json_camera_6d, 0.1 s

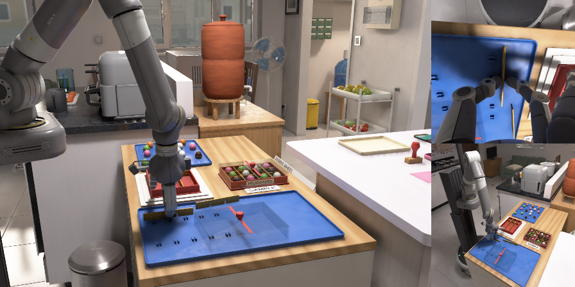R -134 186 1141, -1 92 38, -25 -37 89, 8, tips 0 -14 174, 30 124 157, 0 17 178, -30 124 157. Base. Camera 535, -1 -96 -29
{"arm": {"position": [-0.134, 0.186, 1.141], "rotation": [-0.968, 0.083, -0.237, -0.251, -0.373, 0.893], "gripper": 0.008, "thumb": [0.000, -0.014, 0.174], "index": [0.030, 0.124, 0.157], "middle": [0.000, 0.017, 0.178], "ring": [-0.030, 0.124, 0.157]}, "base": [0.000, 0.000, 0.000]}

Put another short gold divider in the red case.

{"arm": {"position": [-0.133, 0.188, 1.140], "rotation": [-0.968, 0.082, -0.236, -0.250, -0.374, 0.893], "gripper": 0.000, "thumb": [0.000, -0.013, 0.176], "index": [0.030, 0.125, 0.157], "middle": [0.000, 0.006, 0.174], "ring": [-0.030, 0.125, 0.157]}, "base": [0.000, 0.000, 0.000]}
